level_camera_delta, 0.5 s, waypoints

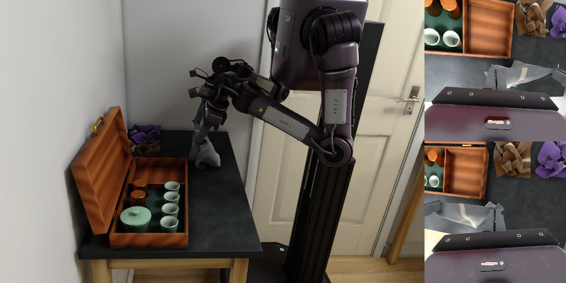R -26 427 1145, -35 91 -20, -28 10 95, 2. L -12 436 984, -35 93 12, -5 -15 99, 2. Base. Camera 600, 3 41 91, 100 -6 0

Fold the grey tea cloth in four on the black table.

R498493500497509499498 L499489499500502505498
